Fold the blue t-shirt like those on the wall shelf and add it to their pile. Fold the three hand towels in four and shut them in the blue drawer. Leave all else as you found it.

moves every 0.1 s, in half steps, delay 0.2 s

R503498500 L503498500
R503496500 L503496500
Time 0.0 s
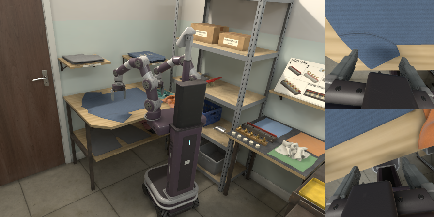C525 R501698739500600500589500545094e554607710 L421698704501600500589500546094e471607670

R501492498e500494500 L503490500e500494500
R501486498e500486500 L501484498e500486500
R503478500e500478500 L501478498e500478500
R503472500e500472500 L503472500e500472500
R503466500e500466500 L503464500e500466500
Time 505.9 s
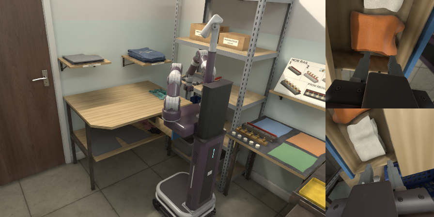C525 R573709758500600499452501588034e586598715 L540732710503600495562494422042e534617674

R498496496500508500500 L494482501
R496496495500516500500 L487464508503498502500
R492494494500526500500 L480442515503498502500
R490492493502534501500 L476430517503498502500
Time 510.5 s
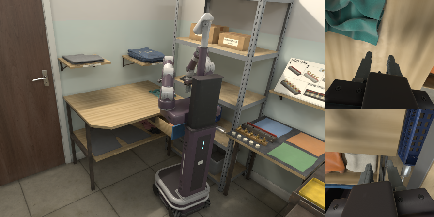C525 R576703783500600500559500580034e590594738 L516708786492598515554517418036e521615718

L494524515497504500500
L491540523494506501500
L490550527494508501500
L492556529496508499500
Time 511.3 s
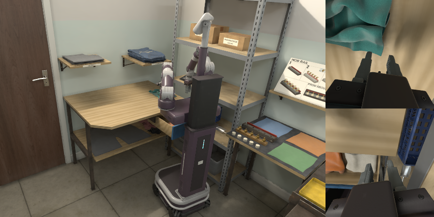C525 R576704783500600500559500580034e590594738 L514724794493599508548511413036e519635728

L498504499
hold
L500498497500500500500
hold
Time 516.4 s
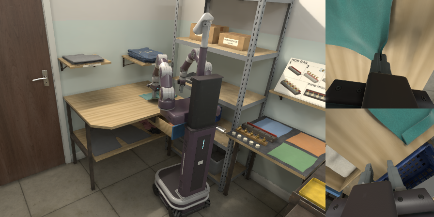C525 R558708796496600506483494598034e580602747 L491716764495600508552509415002e506610710

R462512519506464502500 L465500438496496499500
R463512518506466502500 L467498440496496499500
R471510513504472501500 L475498453
R481506509503480500500 L482498467497498498500
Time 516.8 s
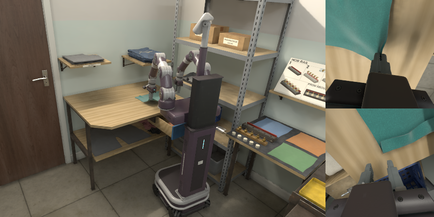C525 R550711800494600508458491590034e576607750 L484716751496600506554507416002e502606705

R489502505 L491498481
R497498500502496501500
hold
R501498498
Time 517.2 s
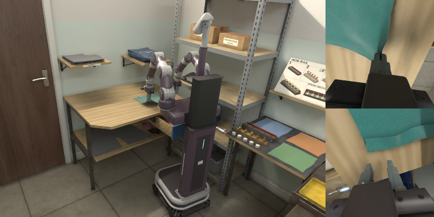C525 R547712802494599508449490586034e575609751 L482716747497600504555505417002e500605703

hold
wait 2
L503498500
hold
hold
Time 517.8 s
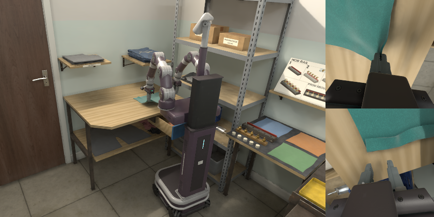C525 R547712802494599508449490586034e575609751 L482716747497600504555505417002e501605703

hold
R484506488
R465516477498496499500
R447526467496494495500
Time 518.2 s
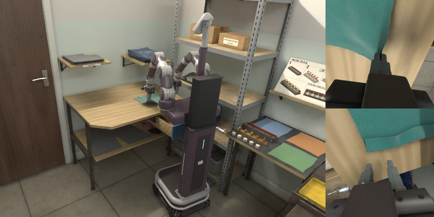C525 R547712802494599508449490586034e574609751 L482716747497600504555505416002e501605703

R438532463496492495500
R444538465495490497500
R457538471495488497500
R472536477495488497500
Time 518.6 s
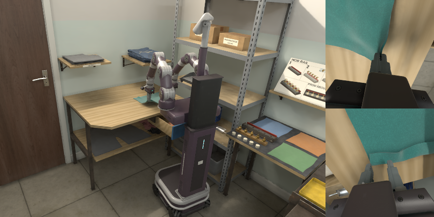C525 R535719795497600505445493583034e565615750 L482716747497600504555505416002e501605703

R482534484495490497500
R493530493497494498500
R501526498500498497500
R509520504
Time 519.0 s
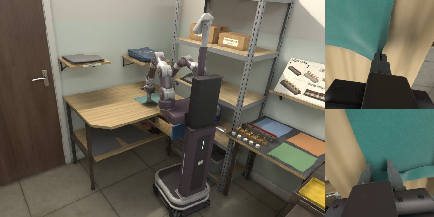C525 R530727791500600501439499579034e560621751 L482716747497600504555505416002e501605703

R516512512502500497500
R523506516
R528500520502500497500
R533498523
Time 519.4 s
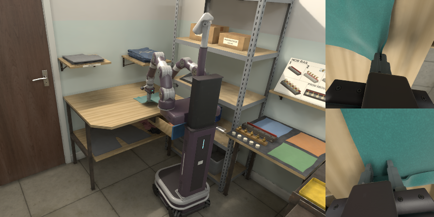C525 R532731793502600502438500579034e561624753 L482716747497600504555505417002e501605703

R534498524
R536498526501500498500
R536498526502500497500
R536498526
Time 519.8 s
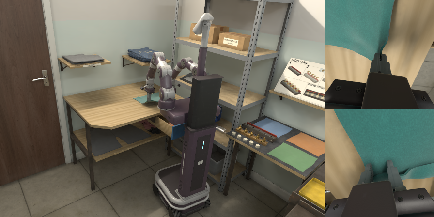C525 R538731798503600502438500579034e564624756 L482716747497600504555505417002e501605703

R536498526
R536498526503500500500
R534494522
R525480513503502502500
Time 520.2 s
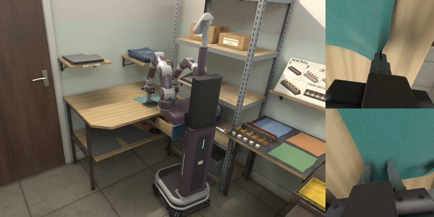C525 R546731804504600503438500579034e568625759 L482716747497600504555505416002e501605703

R516466502503502507500
R509456494503502510500
R505452489502504511500
R504458491503504510500
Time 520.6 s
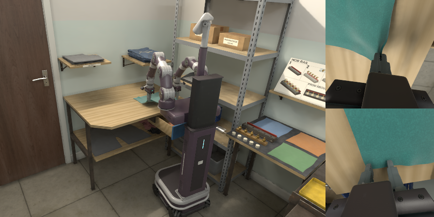C525 R550726806501600505439496579034e573619758 L482716747497600504555505416002e501605703

R503470492503502507500
R501484496
R500494497
hold
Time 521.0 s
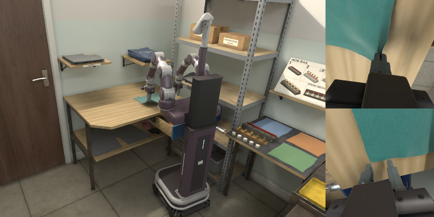C525 R551719805495600507441491580034e575613755 L482716747497600504555505416002e501605703

hold
R508516486500498500500
R513534475502496501500
R517540470500496503500
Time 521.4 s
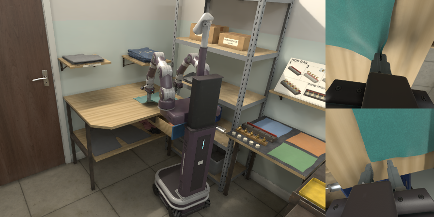C525 R551720804495600507441491580034e575614755 L482716747497600504555505416002e501605703

R516538474500496503500
R510534483
R504528491500498500496
R501522496
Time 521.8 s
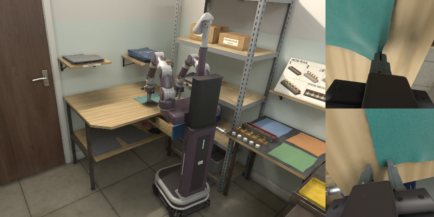C525 R554728799493599507439490578034e576616756 L482716747497600504555505416002e501605703

R501516498503500500495
R499506502504500501500
R499502502503500502496
R498502503502500504500
